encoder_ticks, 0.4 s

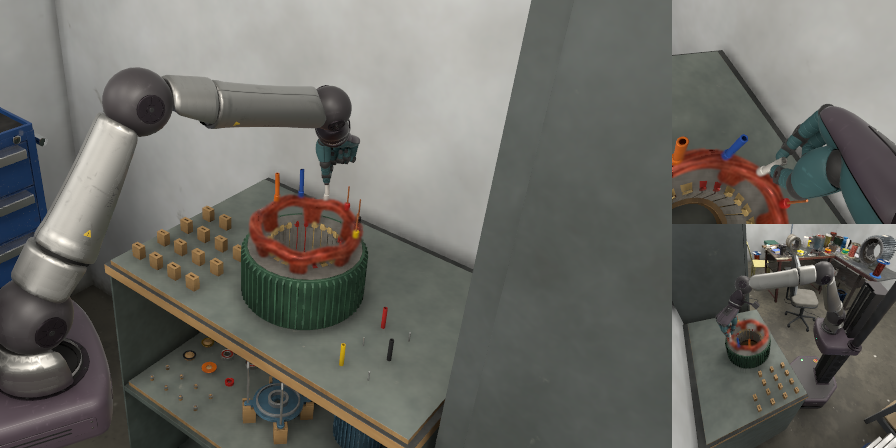R joints -19 36 -14 66 42 53 -59, 664 210 241, 2 3 -100, 64 77 4, 0, tips 15 38 124, 16 58 125, 7 45 63, -10 43 56, -22 42 51. Torso joints 639. Base. Camera 18 -918 951, 43 72 -54, 88 -47 7
1829,2462,1889,2804,2528,2651,1380,0,15,38,124,16,58,125,7,45,63,-10,43,56,-22,42,51,639,0,0,2048

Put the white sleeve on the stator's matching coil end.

1827,2457,1885,2789,2519,2667,1394,10,15,29,124,15,65,125,7,44,67,-10,42,59,-22,41,54,639,0,0,2048
